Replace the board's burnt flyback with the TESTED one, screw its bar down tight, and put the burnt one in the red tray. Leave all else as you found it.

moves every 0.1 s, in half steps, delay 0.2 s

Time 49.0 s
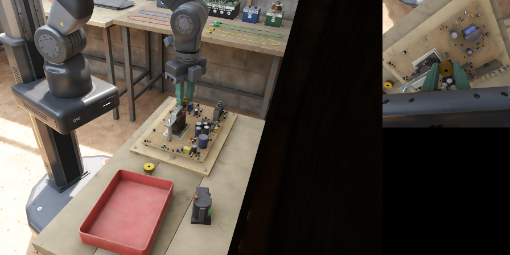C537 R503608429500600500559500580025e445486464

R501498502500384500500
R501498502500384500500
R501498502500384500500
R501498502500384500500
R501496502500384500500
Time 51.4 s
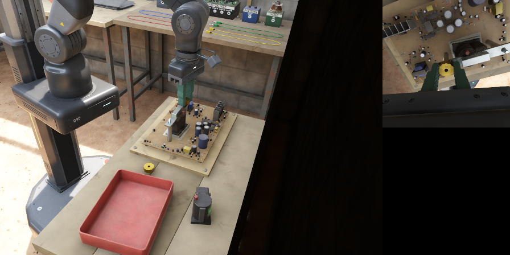C537 R504608429500600500444500417025e445486464

R498498501500502500500
R498498501500532500500
R497498502500578500500
R497498502500608500500
R498498501500616500500
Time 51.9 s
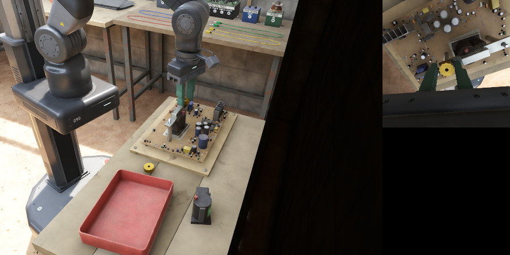C537 R504608429500600500423500436030e445486464

R500500500500616500500
R497500499500616500500
R497500499500616500500
R498498501500614500500
R498498501500614500500
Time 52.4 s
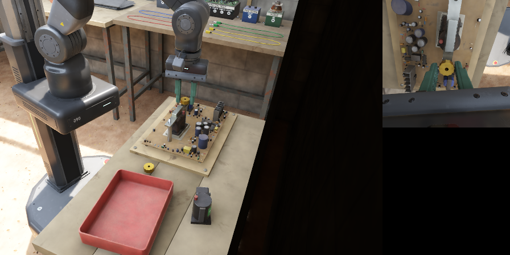C537 R504608429500600500404500528030e445486464

R498498501500616500500
R498500501500616500500
R498500501500616500500
R497500499500616500500
R497498499500616500500
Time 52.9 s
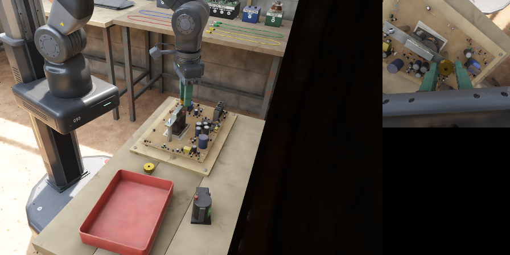C537 R504608429500600500490500600030e445486464

R498498501500616500500
R498500501500616500500
R498500501500616500500
R497500499500616500500
R498498501500616500500
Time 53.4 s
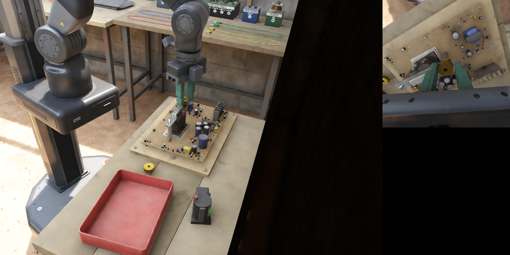C537 R504608429500600500577500564030e445486464

R498500501500616500500
R498500501500616500500
R497500499500614500500
R497498499499614498500
R498498501499616498500
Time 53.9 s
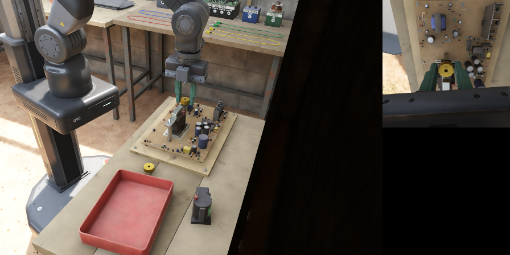C537 R504608429500600500588500452030e446486464

R498498501500616500500
R498500501500616500491
R497500499500586500500
R498498501500538500500
hold
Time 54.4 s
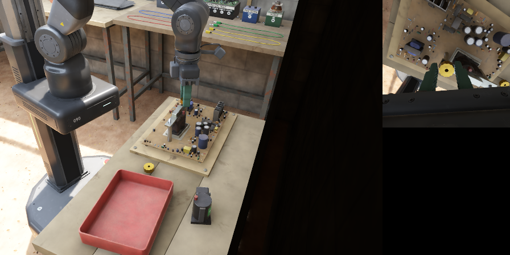C537 R504608429500600500511500401030e445486464

hold
R498498501500470500500
R498498501500424500495
R498498501500394500500
R498498501500384500500
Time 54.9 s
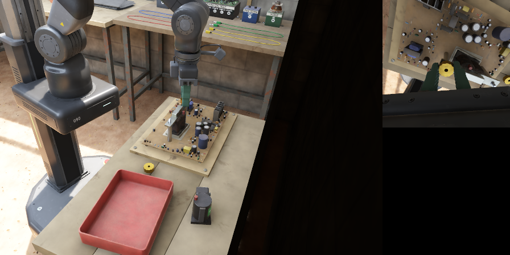C537 R504608429500600500519500402025e445486464

R498498501500384500500
R498498501500384500500
R498498501500384500500
R498498501500384500500
R498498501500384500500
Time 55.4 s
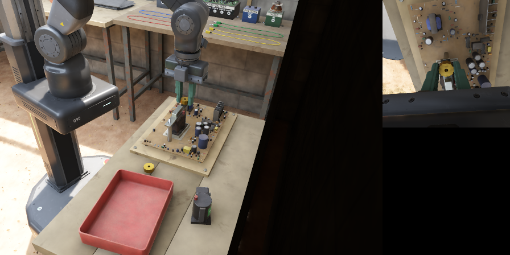C537 R504608429500600500595500470025e445486464

R498498501500384500500
R500496500500384500500
R500496500500384500500
R500496500500384500500
R501496502500384500500
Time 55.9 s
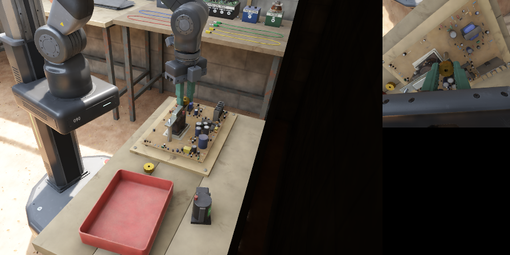C537 R504608429500600500571500571025e445486464

R499496503500384500500
R499496503500384500500
R498496501500384500500
R498496501500384500500
R499496503500384500500
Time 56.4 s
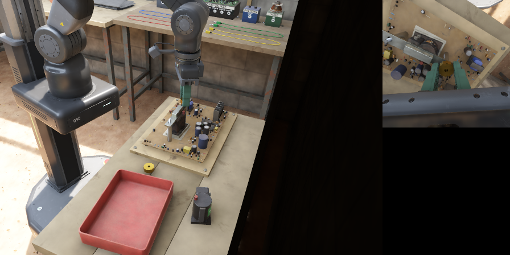C537 R504608429500600500470500596025e445486464

R499496503500384500500
R499496503500384500500
R499496503500384500500
R499496503500384500500
R499496503500384500500
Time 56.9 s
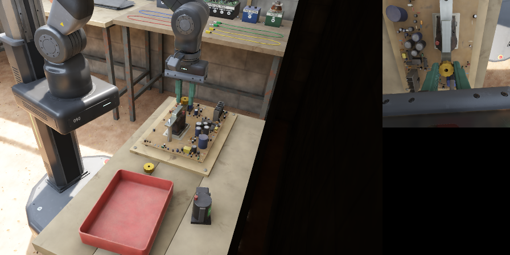C537 R504608429500600500400500508025e445486464

R499496503500384500500
R499494503500384500500
R498494501500414500500
R498494501500462500500
hold
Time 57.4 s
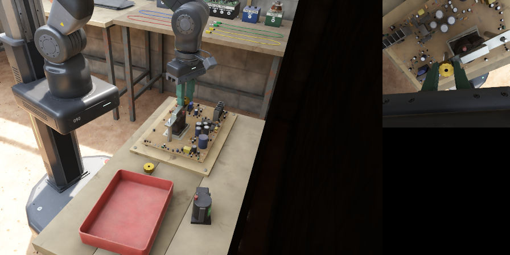C537 R504608429500600500436500423025e445486464

hold
R498498501
hold
hold
hold
R498498501500500500510
R498498501500500500505
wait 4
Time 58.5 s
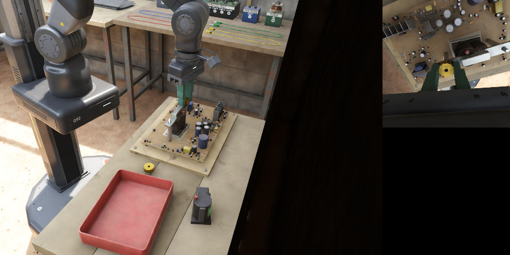C537 R504608429500600500443500418025e445486464

R497500499500504500500
R498498501500542500500
R498496501500588500500
R498496501499612498500
R498498501500616500500
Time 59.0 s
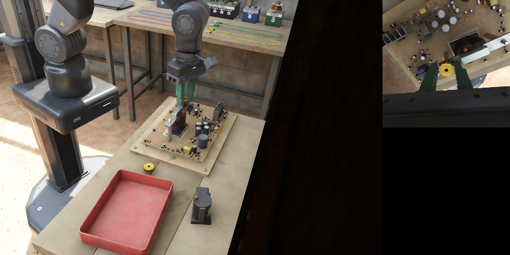C537 R504608429500600500426500432030e445486464

R498498501500616500500
R500500500500616500500
R498500501500616500500
R497500499500616500500
R497498499500616500500
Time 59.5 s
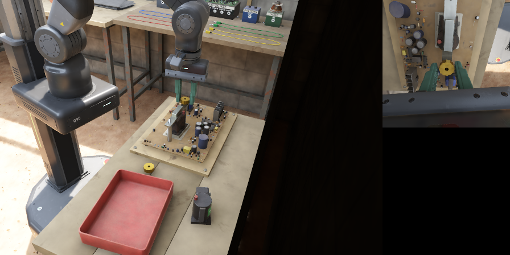C537 R504608429500600500406500534030e445486464

R498498501500616500500
R498498501500616500500
R498500501500616500500
R498500501500616500500
R498498501500616500500
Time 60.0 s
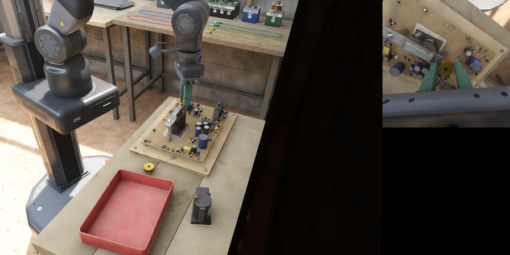C537 R504608429500600500486500599030e445486464

R497498499500616500500
R497498499500616500500
R498500501500616500500
R498500501500616500500
R498500501500616500500
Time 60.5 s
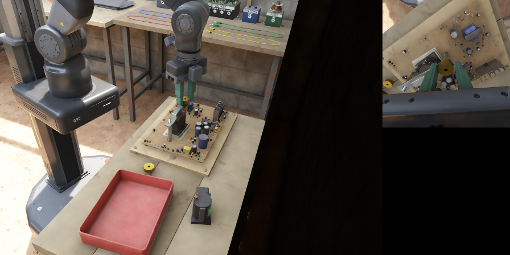C537 R504608429500600500582500558030e445486464

R497498499500616500500
R498498501499616498500
R498498501499616498500
R498500501500616500500
R497500499500616500500
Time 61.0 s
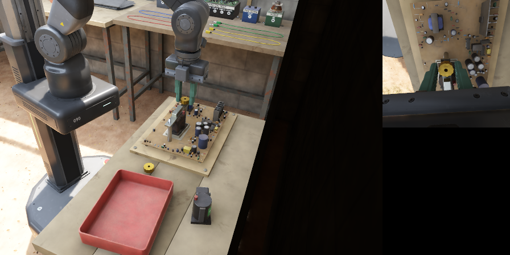C537 R504608429500600500584500445030e445486464

R497500499500616500500
R498498501500610500491
R500498500500572500500
R498498501499528498500
hold
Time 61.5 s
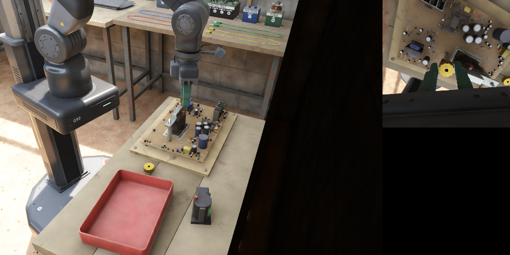C537 R504608429500600500507500400030e445486464

R498498501500494500500
R498498501500456500495
R498498501500412500500
R498498501500388500500
R498498501500384500500
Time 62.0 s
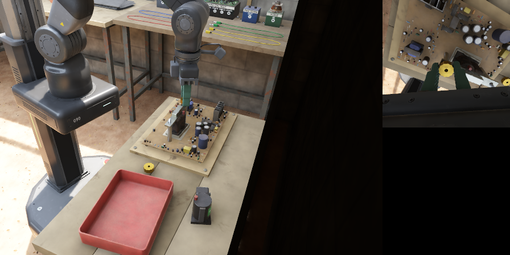C537 R504608429500600500533500406025e445486464

R498498501500384500500
R497498499500384500500
R497498499500384500500
R499498498500384500500
R500498500500384500500
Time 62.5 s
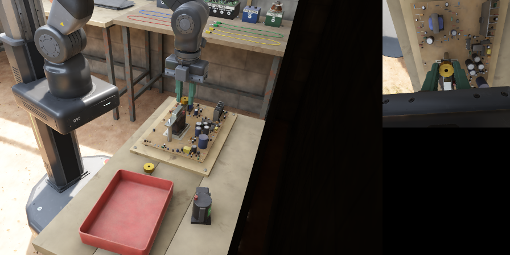C537 R504608429500600500597500475025e445486464

R500498500500384500500
R500498500500384500500
R500498500500384500500
R500496500500384500500
R500496500500384500500
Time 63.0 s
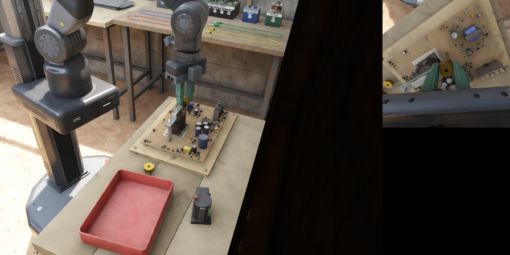C537 R503608429500600500559500581025e445486464

R501496502500384500500
R501496502500384500500
R501496502500384500500
R501496502500384500500
R501496502500384500500
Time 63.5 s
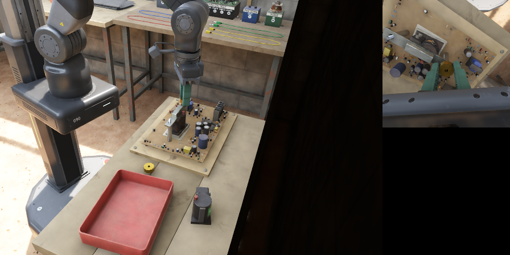C537 R503608429500600500466500594025e445486464

R501496502500384500500
R501496502500384500500
R499496503500384500500
R499496503500384500500
R499496503500384500500
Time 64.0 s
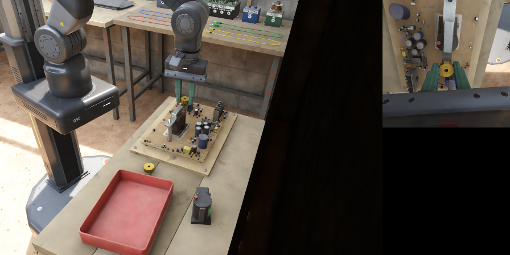C537 R504608428500600500400500502025e445486464

R499496503500384500500
R499496503500390500500
R499496503500428500500
R498496504500472500500
hold
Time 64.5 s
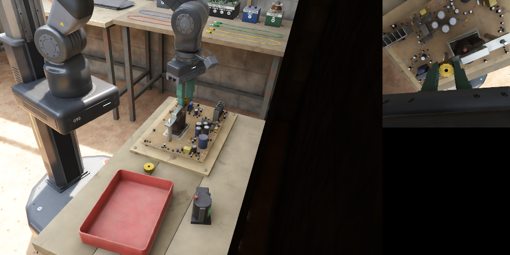C537 R504608429500600500438500422025e445486464

hold
R498498501500500500500
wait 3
R498498501500500500510
R498498501500500500505
hold
hold
R498498501500502500500
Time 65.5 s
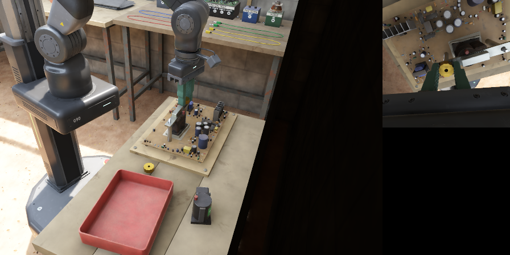C537 R504608429500600500443500418025e445486464

R498498501500536500500
R497496502500582500500
R497496502500610500500
R498498501500616500500
R498500501500616500500
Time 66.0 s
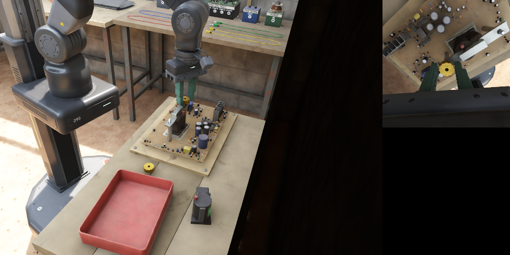C537 R504607429500600500410500457030e445486464

R498500501500616500500
R497500499500616500500
R497498499500616500500
R498498501500616500500
R498498501500616500500
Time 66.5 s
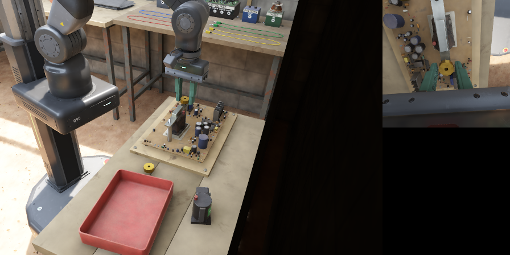C537 R504607429500600500414500551030e445486464

R498500501500616500500
R498500501500616500500
R498500501500616500500
R497498499500616500500
R499498498500616500500
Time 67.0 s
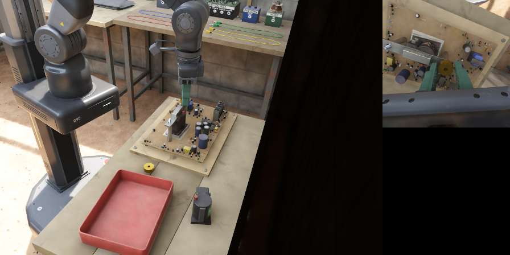C537 R504607429500600500505500600030e445486464

R500498500500616500500
R498500501500616500500
R498500501499616498500
R497500499499616498500
R498498501500616500500
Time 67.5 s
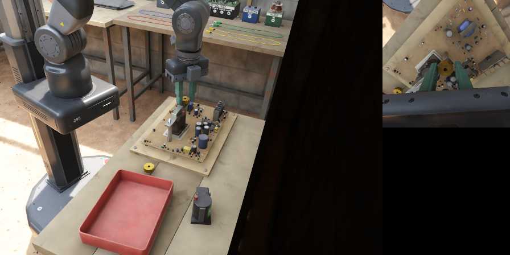C537 R504608429500600500591500542030e445486464

R498498501500616500500
R498498501500616500500
R497500499500616500500
R497500499499616498500
R498498501499616498500
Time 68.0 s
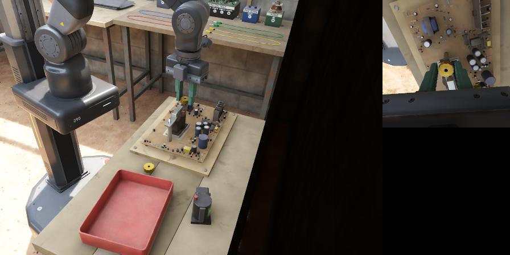C537 R504607429500600500579500439030e445486464

R498498501500616500491
R498500501500582500500
R498500501500534500500
hold
R498498501
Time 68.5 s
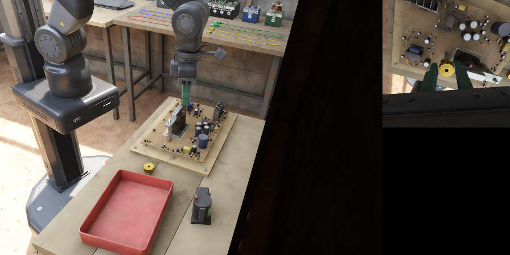C537 R504608429500600500500500400030e445486464

R498498501500500500500
R498498501500500500495
R498498501500468500500
R498498501500422500500
R498498501500396500500
R498496501500390500500
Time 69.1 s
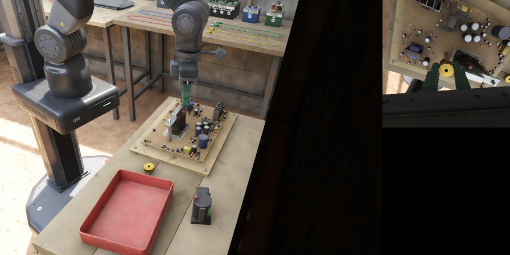C537 R504608429500600500517500401025e445486464

R498496501500388500500
R498496501500388500500
R498496501500390500500
R500496500500390500500
R500496500500388500500
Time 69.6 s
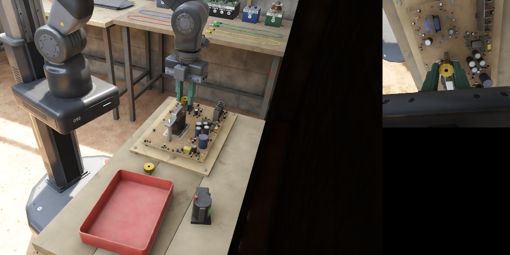C537 R504608429500600500596500474025e445486464

R500496500500388500500
R500496500500390500500
R500496500500390500500
R500496500500388500500
R500496500500388500500
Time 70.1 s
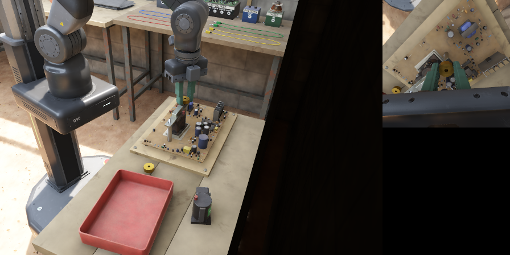C537 R504608429500600500578500562025e445486464

R500496500500390500500
R501496502500390500500
R501496502500388500500
R501496502500388500500
R501494502500390500500
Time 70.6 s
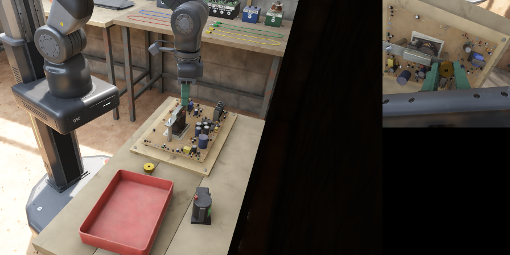C537 R503608429500600500475500597025e445486464

R501494502500390500500
R501494502500388500500
R501494502500388500500
R499494503500390500500
R499496503500390500500
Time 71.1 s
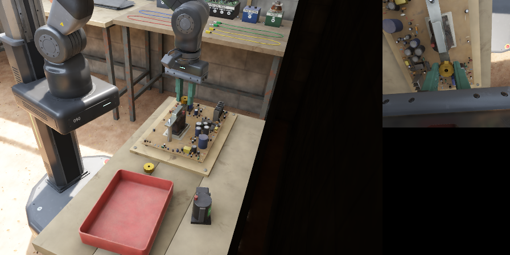C537 R504608429500600500407500537025e445486464

R499498503500422500500
R499498503502466499500
hold
hold
R498486501
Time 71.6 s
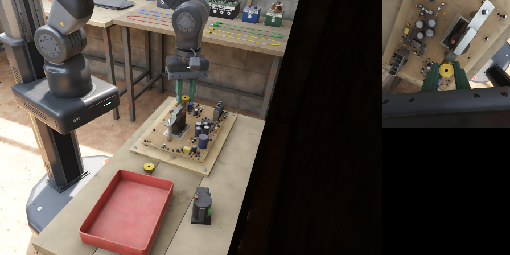C537 R504607429500600500404500472025e445486464

R498474501
R498468501
R498472501
R498482501
hold
